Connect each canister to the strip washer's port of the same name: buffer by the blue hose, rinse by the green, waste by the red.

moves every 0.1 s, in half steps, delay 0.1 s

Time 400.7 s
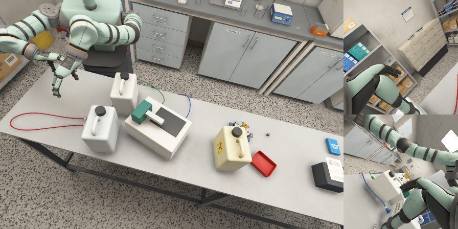C558 R389653393534593488594466505081t513490603i520589604m505590605e303654433 L413629352480597489533517593081t512511603i520411604m505411605e460627435

hold
hold
hold
hold
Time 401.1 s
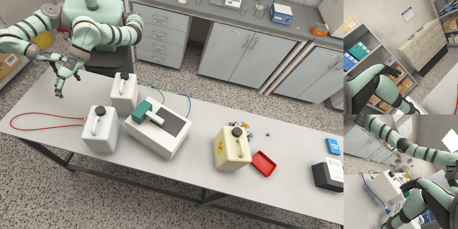C558 R390653392534593488594466505081t513490603i520589604m505590605e303654433 L414629351480597489533517593081t512511603i520411604m505411605e460626435

hold
hold
hold
hold
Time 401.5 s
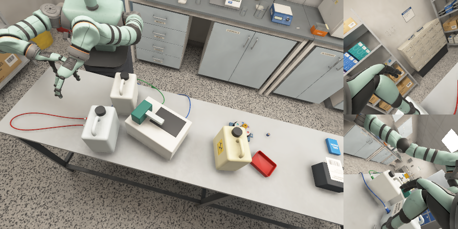C558 R390653392534593488594466505081t513490603i520589604m505590605e303654433 L414629351480597489533517593081t512511603i520411604m505411605e460626435

hold
hold
hold
hold
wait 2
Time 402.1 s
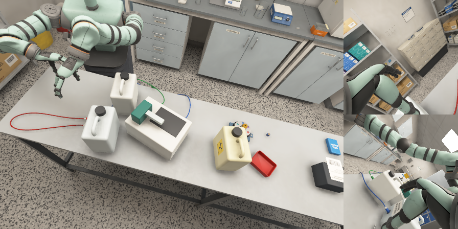C558 R390653392534593488594466505081t513490603i520589604m505590605e303654433 L414629351480597489533517593081t512511603i520411604m505411605e460626435

hold
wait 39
B498495508
B494486524
B490477541
